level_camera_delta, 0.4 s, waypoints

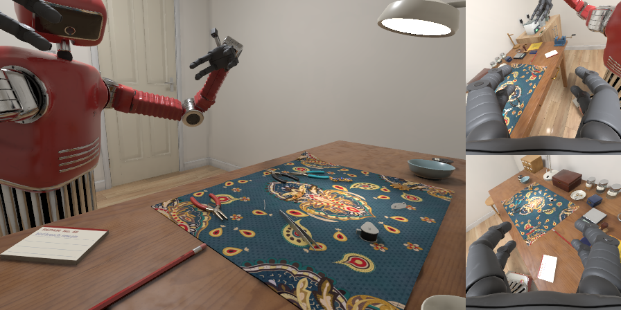R -219 -54 275, 82 50 27, 17 22 -96, 101, tips 18 -59 147, 18 59 147, -18 59 147, -18 -58 147. L -66 -69 820, -24 33 -91, -89 30 34, 101, tips 18 59 147, 18 -59 147, -18 -59 147, -18 59 147. Camera 222, 1 25 97, 100 -2 0

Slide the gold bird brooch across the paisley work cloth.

R585540548491471498474t500510500i500482496m500482496r500518496 L528542462503493507475t500490500i500518495m500518495r500482495
